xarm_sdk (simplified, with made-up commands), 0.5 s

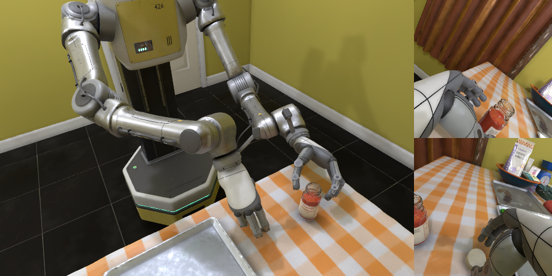R 849 -44 38, 9 26 -96, 94 -34 0, 44, tips 14 22 134, 25 82 135, 7 82 135, -11 43 71. L 868 113 63, 57 -75 -35, -80 -61 0, 61, tips 12 -12 134, 24 -90 136, 6 -88 135, -11 -88 131. Camera 1152 -303 598, -71 34 -62, 48 87 -7
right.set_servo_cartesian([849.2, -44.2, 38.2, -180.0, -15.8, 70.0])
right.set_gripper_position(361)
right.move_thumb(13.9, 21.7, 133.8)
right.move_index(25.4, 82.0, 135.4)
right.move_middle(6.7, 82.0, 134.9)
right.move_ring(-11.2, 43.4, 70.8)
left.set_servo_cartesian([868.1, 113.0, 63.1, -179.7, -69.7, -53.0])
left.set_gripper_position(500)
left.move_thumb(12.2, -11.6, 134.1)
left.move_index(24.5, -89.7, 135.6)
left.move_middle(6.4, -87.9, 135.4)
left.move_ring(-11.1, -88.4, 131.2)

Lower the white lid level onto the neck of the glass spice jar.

right.set_servo_cartesian([850.0, -43.6, 19.9, -180.1, -15.9, 70.0])
right.set_gripper_position(314)
right.move_thumb(14.4, 24.2, 134.0)
right.move_index(25.5, 76.6, 135.6)
right.move_middle(6.7, 77.6, 135.3)
right.move_ring(-11.2, 43.4, 71.8)
left.set_servo_cartesian([884.2, 91.0, 53.7, -179.6, -69.7, -52.9])
left.set_gripper_position(379)
left.move_thumb(12.8, -17.1, 134.0)
left.move_index(24.4, -82.8, 135.6)
left.move_middle(6.3, -82.8, 135.4)
left.move_ring(-11.1, -83.3, 131.3)
